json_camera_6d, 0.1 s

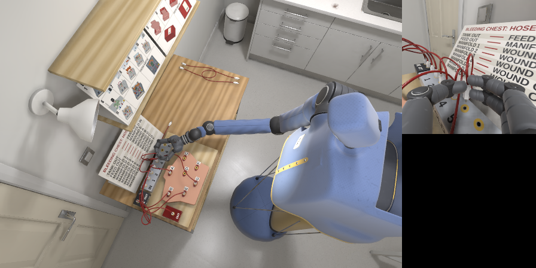R -272 118 1579, -90 44 3, -41 -86 31, 1, tips 0 -15 161, 15 6 159, -15 11 161. Base. Camera 2438, 0 -38 -93
{"arm": {"position": [-0.272, 0.118, 1.579], "rotation": [-0.156, -0.265, -0.952, -0.408, -0.860, 0.306], "gripper": 0.001, "thumb": [0.000, -0.015, 0.161], "index": [0.015, 0.006, 0.159], "middle": [-0.015, 0.011, 0.161]}, "base": [0.000, 0.000, 0.000]}

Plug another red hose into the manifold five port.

{"arm": {"position": [-0.269, 0.118, 1.580], "rotation": [-0.156, -0.265, -0.952, -0.407, -0.860, 0.306], "gripper": 0.000, "thumb": [0.000, -0.007, 0.155], "index": [0.015, 0.004, 0.157], "middle": [-0.015, 0.003, 0.158]}, "base": [0.000, 0.000, 0.000]}
